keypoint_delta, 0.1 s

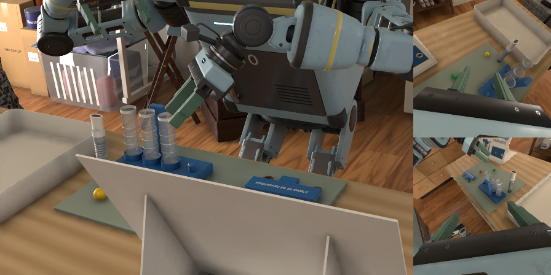R -212 399 1467, 41 60 -69, -87 2 -50, 110. L -88 480 1132, -70 70 -11, -16 0 99, 52. Camera 657, -3 42 91, 100 6 0

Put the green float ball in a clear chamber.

R500500500 L514512459498499494501498495
